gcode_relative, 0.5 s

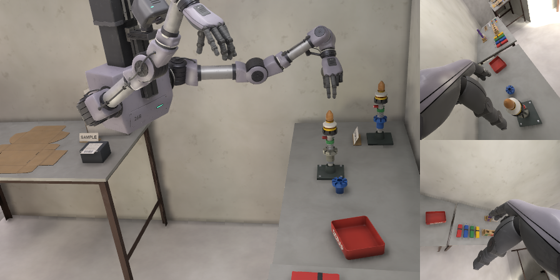R 607 -156 1542, 0 0 -100, 100 0 0, 96, tips 15 -12 123, 26 105 124, 5 106 125, -16 106 122, -40 102 103. L 569 576 1148, 0 0 -100, -64 77 0, 96, tips 15 12 123, 26 -105 124, 5 -106 125, -11 -40 67, -27 -38 60. Base. Camera 1471 -1135 1912, -62 65 -44, 76 64 -13

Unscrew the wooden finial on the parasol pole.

T2 G91 G1 X-0.2 Y0.2 Z-44.5 A0.4 B0.3 C0.0 S78.5
T2 M100 (thumb) 0.2 -13.4 1.8
T2 M100 (index) -1.3 14.2 1.0
T2 M100 (middle) 0.0 14.4 0.0
